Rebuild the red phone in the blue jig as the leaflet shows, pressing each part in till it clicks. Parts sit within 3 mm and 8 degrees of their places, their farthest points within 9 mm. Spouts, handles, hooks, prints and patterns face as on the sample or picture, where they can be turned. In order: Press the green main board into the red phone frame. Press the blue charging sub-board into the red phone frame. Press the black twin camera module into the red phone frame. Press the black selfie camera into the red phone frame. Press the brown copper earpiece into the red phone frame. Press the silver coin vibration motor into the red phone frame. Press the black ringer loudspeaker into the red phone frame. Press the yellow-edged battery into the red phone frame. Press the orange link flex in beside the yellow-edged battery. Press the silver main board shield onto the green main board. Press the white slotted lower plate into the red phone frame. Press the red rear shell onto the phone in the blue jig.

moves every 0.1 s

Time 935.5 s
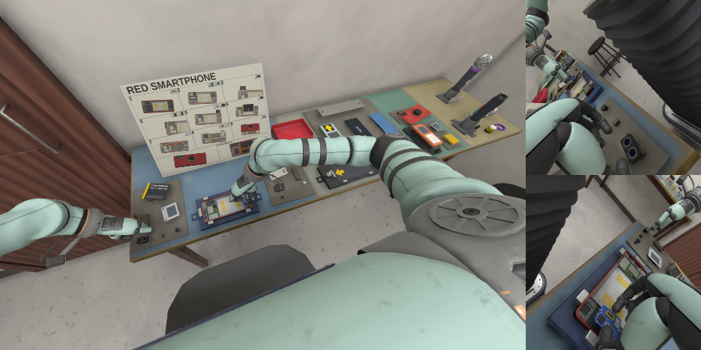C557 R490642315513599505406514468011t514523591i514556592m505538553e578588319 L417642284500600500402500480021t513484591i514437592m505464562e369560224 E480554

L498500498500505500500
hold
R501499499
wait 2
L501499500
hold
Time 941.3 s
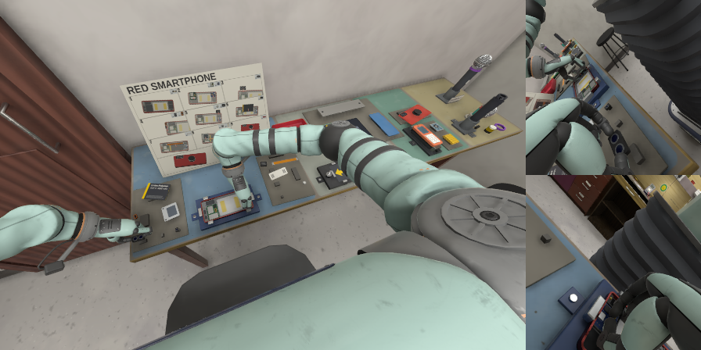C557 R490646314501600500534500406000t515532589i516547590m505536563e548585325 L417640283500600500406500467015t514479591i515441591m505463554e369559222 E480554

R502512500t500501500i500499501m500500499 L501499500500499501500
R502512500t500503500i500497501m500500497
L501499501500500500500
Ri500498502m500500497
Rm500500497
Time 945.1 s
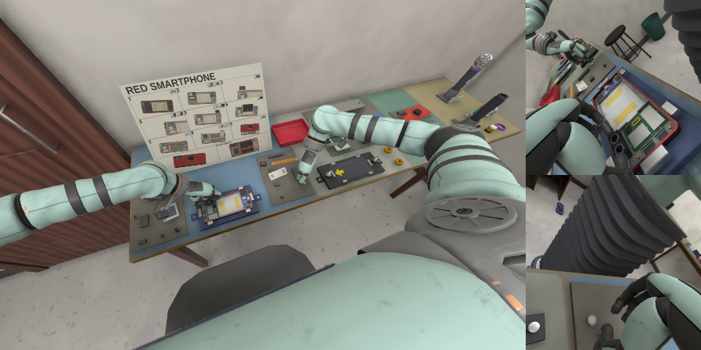C557 R539642334500600500449500414008t515525591i515554592m505537562e600575312 L461644312502600499406502466015t514479591i515441591m505463554e387573261 E480554

L500502500
L500501500
Lt500495498m500500499
hold
Li500505499
hold
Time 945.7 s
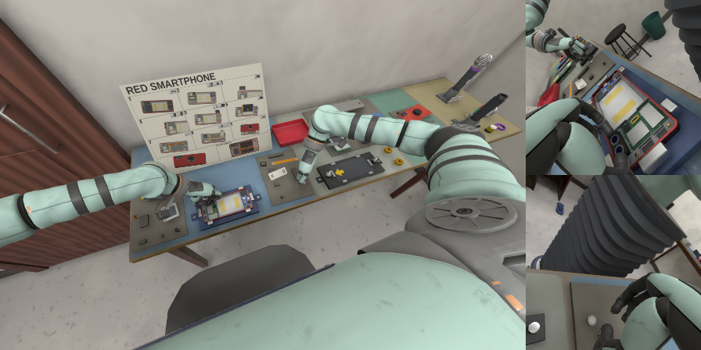C557 R539642334500600500449500414008t515525591i515554592m505537562e600575313 L461645313502600499406502466015t514480590i514441591m505463553e387574262 E480554

Lt500497499i500502499
Lt500499500i501500500
Lt500501500i500499500
Lt500502500i500498500
Lt500503500i500497500
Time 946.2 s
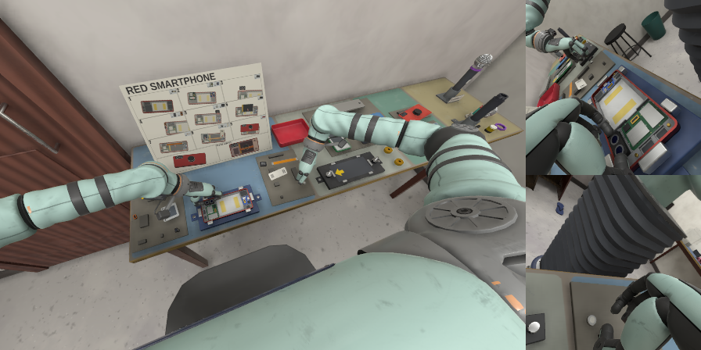C557 R539642334500600500449500414008t515525591i515554592m505537562e600575312 L461645313502600499406502466016t514480590i514441591m505463553e387574261 E480554

Lt500502500i500498500
L499498498e500497502
L499495498i500499500
L500494499
Lt500501500m500501504
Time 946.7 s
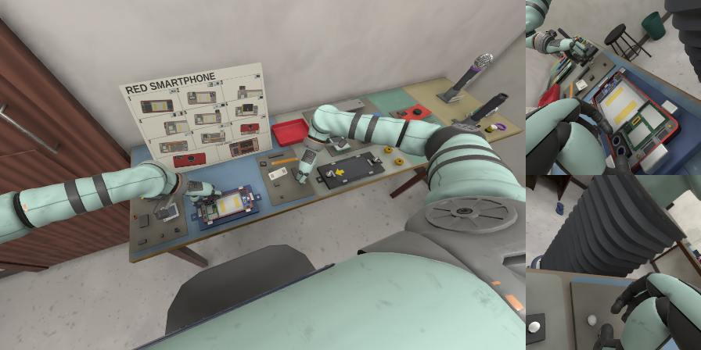C558 R539642334500600500449500414008t515525591i515554592m505537562e601575312 L461643312502600499406502466019t514482590i514439591m505463553e387572262 E480554

Lm500501506
Lm500501507
Li499500500m500500505
Lm500500504
hold
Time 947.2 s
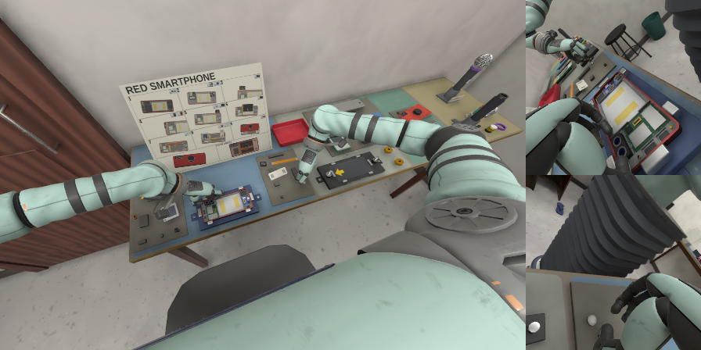C558 R539642334500600500449500414008t515525591i515554592m505537562e601575312 L461643312502600499406502466019t514483590i514438591m505464561e387572262 E480554

L499499497
hold
hold
L500498499500501501500t500499500i500501500
L500498499500501502500t501494500i501506500
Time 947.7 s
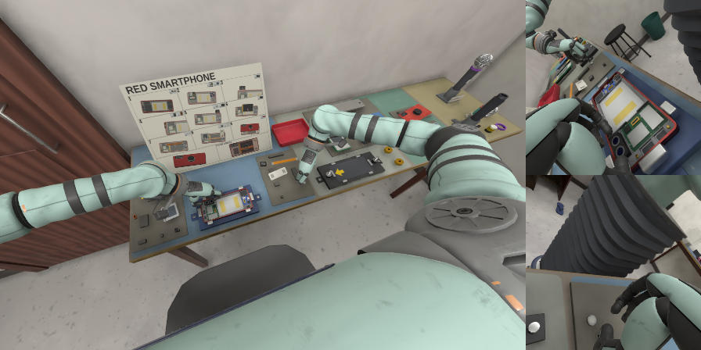C557 R539642334500600500449500414008t515525591i515554592m505537562e601575312 L461643312502600499406501466019t514483590i514439591m505464562e387572262 E480554

L500499499500500502500t500488501i501511501
L500499500500500502500t500499500i500501500
L500498500500500502500t500498499i500502499m500500498
L500498499500500502500t500502500i500504500m500499500
L500499499500501503500t500499500i500504500
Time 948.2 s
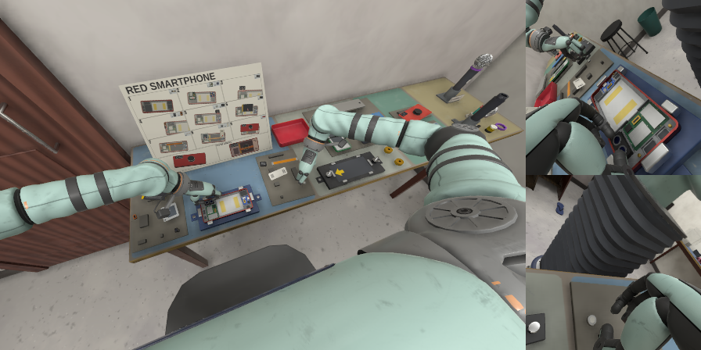C558 R539642334500600500449500414008t515525591i515554592m505537562e600575312 L461643312498600499406497466009t514476590i515446591m505464561e388571263 E480554

Lt500497500i500504500m500500501
L500501499500500501500t500496500m500500501
L500504499i500502500
L500506499t500497500
L499508498t500501499
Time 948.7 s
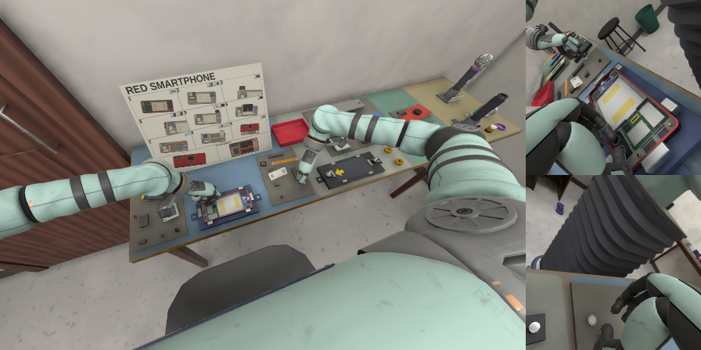C557 R539642334500600500449500414008t515525591i515554592m505537562e600575313 L461644313496600499406495467003t514473590i515450590m505463562e389571264 E480554

L499511498t500499499i500502500m500500498
L498513498t501498499i500503500m500500497
L497513498i500502501
Lt501498501m500500497
hold
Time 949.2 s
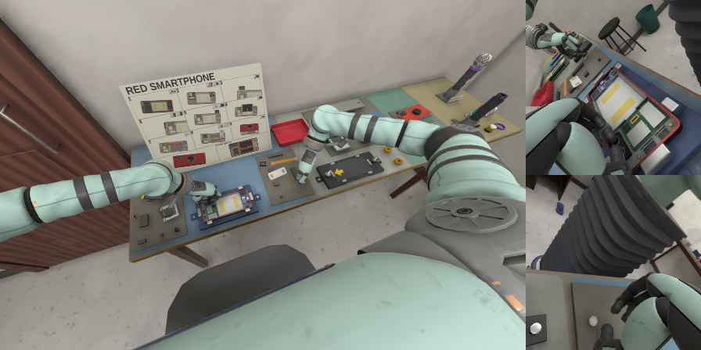C557 R538642335500600500449500414008t515525591i515554592m505537562e599575313 L461645314496600499406496467001t514472587i516453587m505463559e388572265 E480554

hold
L496500497i499500504m500500499
L495490496500499501500t500501502i499497504m500500501
L492485493501490501500t500504502i499494503m500500502
L490484488501481500500i499494501
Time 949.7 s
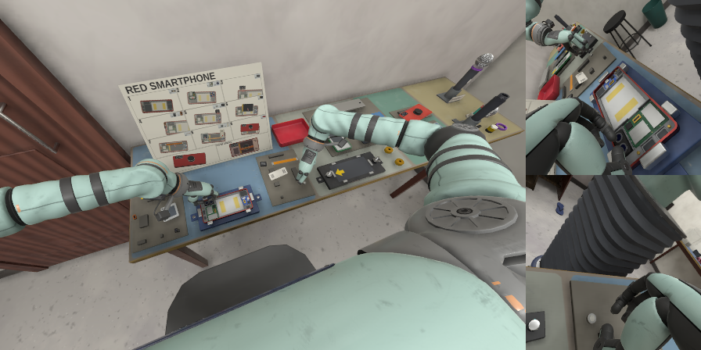C558 R539642334500600499449500414008t515525591i515554592m505537562e601575312 L459641311495600499410495457004t515473590i515449591m505463559e387569262 E480554

L488489485501476500500t500503501m500500502
L488494484501474500500m500500503
L487497485501473499500
L486498486502473499500
L486499486502473500500
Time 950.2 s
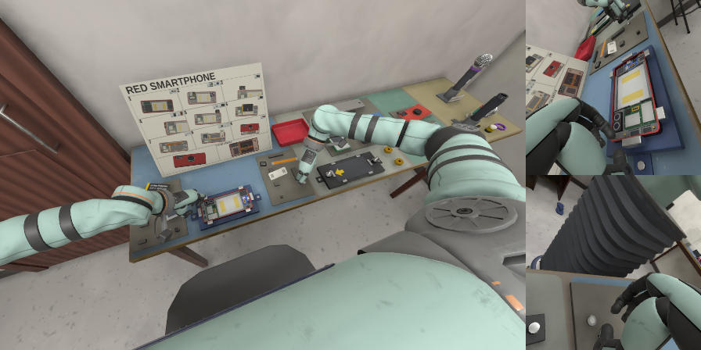C557 R539642334500600500449500414008t515525591i515554592m505537562e601575313 L452639303497600499442498419008t515475590i515446591m506463562e379573249 E480554

L486500486501473500500
L487499486501473500500
L487499486501474500500
L487499485501474499500
L487500485501473499500
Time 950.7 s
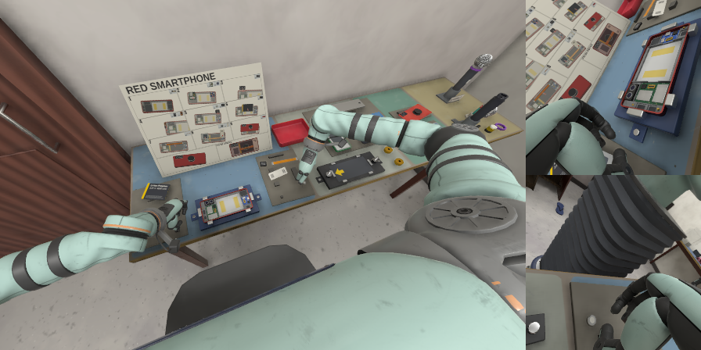C557 R539642334500600500449500414008t515525591i515554592m505537562e600575313 L444639296499600500489500401008t515475590i515446591m506463562e378583236 E480554

L487500486500473500500
L487500486500474500500
L487501486500474500500
L488502487500476500500
L493502491500485500500
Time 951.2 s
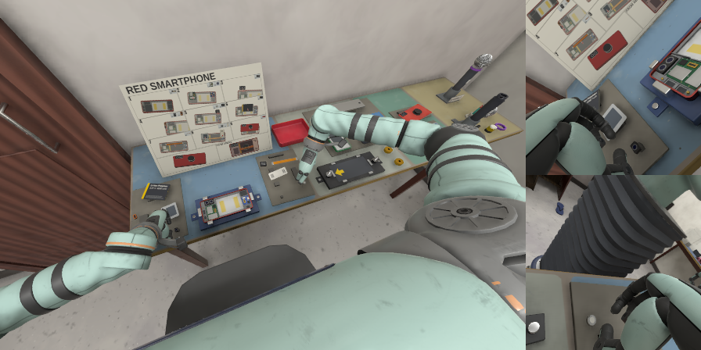C557 R539642334500600500449500414008t515525591i515554592m505537562e600575313 L437640289500600500536500407008t515475590i515446591m506463562e381593228 E480554

hold
hold
hold
hold
L503504500
L505509501
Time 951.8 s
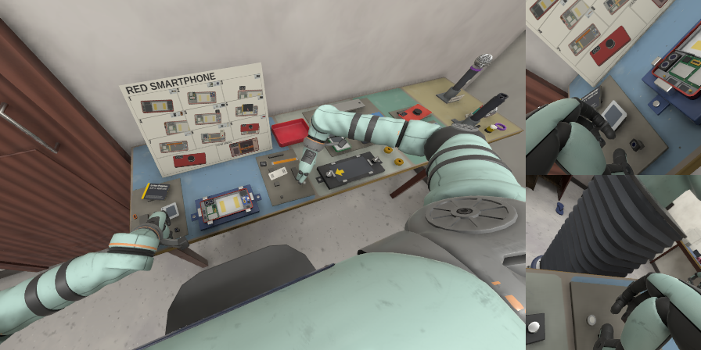C557 R539642334500600500449500414008t515525591i515554592m505537562e600575313 L437641289500600500538500407008t515475590i515446591m506463562e382595227 E480554

L505510501
L504509501e504503504
L501506501
L500504500
L500502499
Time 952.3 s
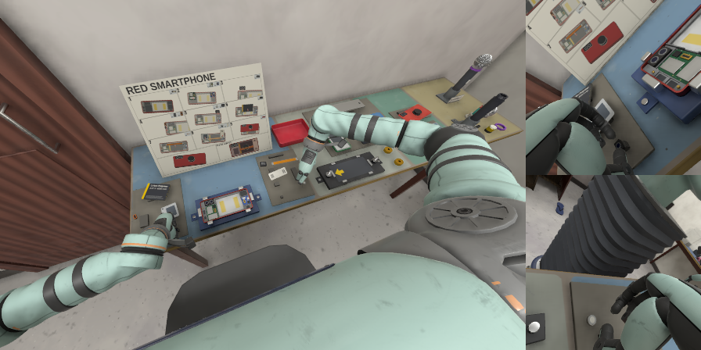C557 R539642335500600500449500414008t515525591i515554592m505537562e600575313 L439646290500600500538500407008t515475590i515446591m506463562e384597228 E480554

hold
hold
Lt500497500i500502500
L500499499t500495500i501505500
hold
Li501505500
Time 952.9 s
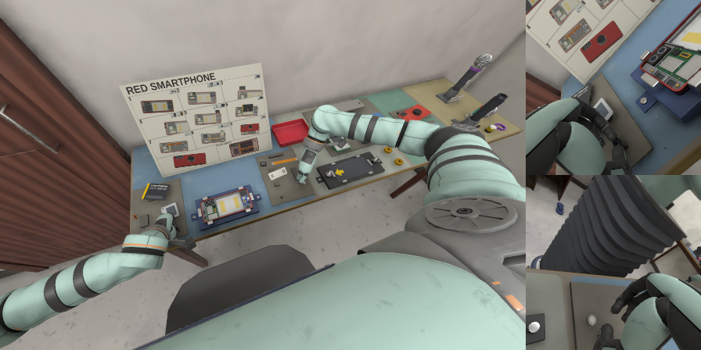C557 R539642335500600500449500414008t515525591i515554592m505537562e600575313 L439646290500600500538500407002t515471590i515450592m506463562e384597228 E480554

Lt500503500i500501500
Lt500501499i500502499m500500499
Lt500499498i500503498m500500497
Lt500496498i500504498
Lm500500497
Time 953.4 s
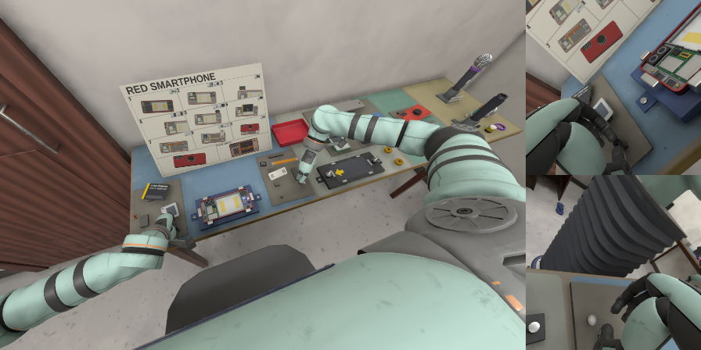C557 R539642335500600500449500414008t515525591i515554592m505537562e600575313 L439646290500600500538500407002t514472590i515452591m506463559e384597228 E480554

Lm500500497
Li501504499
Lt501496499m500500497
L500495499i501504498
L501491499
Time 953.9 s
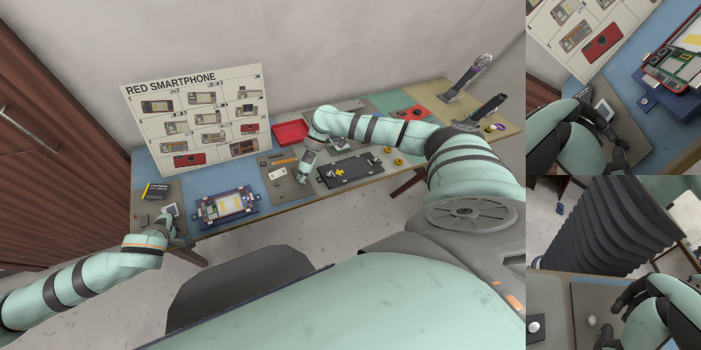C557 R539642335500600500449500414008t515525591i515554592m505537562e600575313 L439645290500600500538500407002t515472590i516452591m506463555e384597228 E480554

L508486503t500495499i500505498m500500498
L519484508501500500500
L531489514501500501500e526520527
L540496519501501501500t501495498m500499499e535523532
L538501518t501496498i501503498e534520527
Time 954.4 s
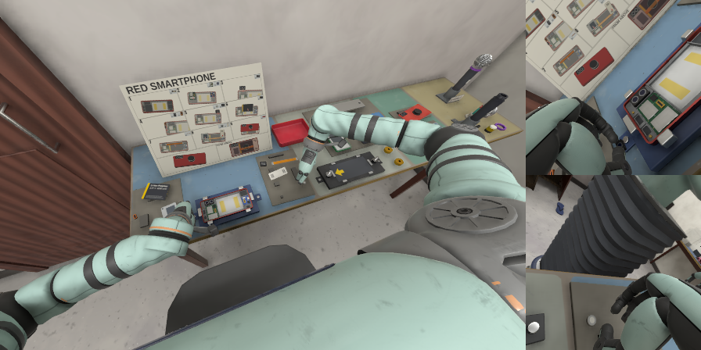C557 R539642334500600500449500414008t515525591i515554592m505537562e600575313 L454641298499600501537501407002t514472591i515452592m506463553e395604239 E480554

L528503512m500499500e526513518
L515502505501500500500t501495498i501504498e513505509
Le504500503
Lt500495497
Lm500500499
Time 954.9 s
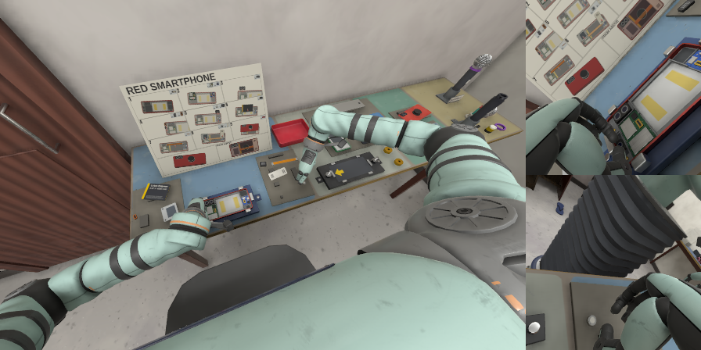C557 R539642335500600500449500414008t515525591i515554592m505537562e600575313 L460642300499600502537502407002t515472591i516452592m506462554e402608244 E480554

L499499499501500499500
L497500499506501497500i501505497
L496502497511501495500
L497503497509501495500
L498502498
